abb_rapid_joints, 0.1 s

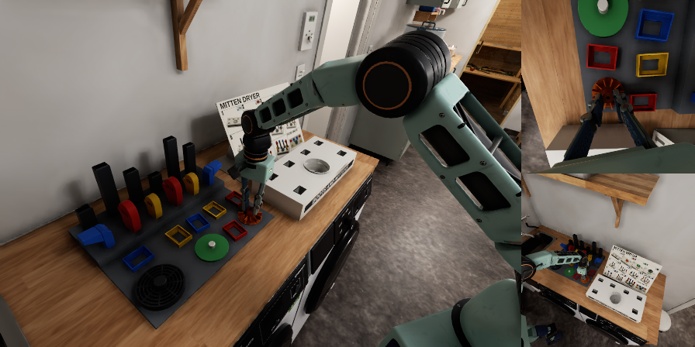R joints -38 50 -16 81 15 51 60, 547 273 50, 0 0 -100, 67 74 0, 23. Torso joints 425. Base. Camera -20 468 604, 76 -29 -58, -29 -95 9
MoveAbsJ [-37.9,49.6,-15.7,81.1,15.3,51.2,60.2], vmax, fine, tool0;
g_MoveTo 23.1;
Set_torso [424.6];
Set_base [0.0,0.0,0.0];

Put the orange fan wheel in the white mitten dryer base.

MoveAbsJ [-37.9,49.4,-15.7,81.1,15.2,51.3,60.3], vmax, fine, tool0;
g_MoveTo 0.0;
